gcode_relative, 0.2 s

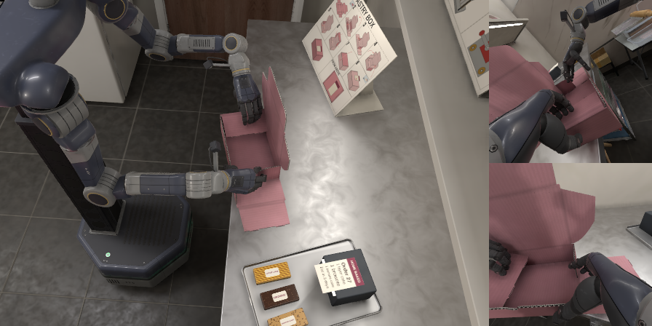R 506 -114 63, -1 70 -72, 100 -4 -6, 94, tips 15 -7 125, 23 95 127, 2 109 124, -12 100 122, -28 98 106. L 494 94 73, 10 -25 -96, -32 91 -27, 46, tips 15 -17 124, 21 -78 125, 4 -78 124, -13 -77 122, -28 -80 109. Base. Camera 530 -802 1130, -2 56 -83, 100 6 2

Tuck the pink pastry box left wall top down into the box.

T1 G91 G1 X1.7 Y-0.9 Z-1.1 A0.0 B0.0 C0.0 S96.0
T1 M100 (thumb) -0.1 -2.2 -1.0
T1 M100 (index) -1.0 4.7 -3.1
T1 M100 (ring) 0.0 -0.5 0.1
T1 M100 (little) 0.0 2.2 -0.6
T2 G91 G1 X3.5 Y-1.9 Z-15.8 A7.0 B2.8 C-4.6 S45.3
T2 M100 (middle) 0.0 -0.1 1.1
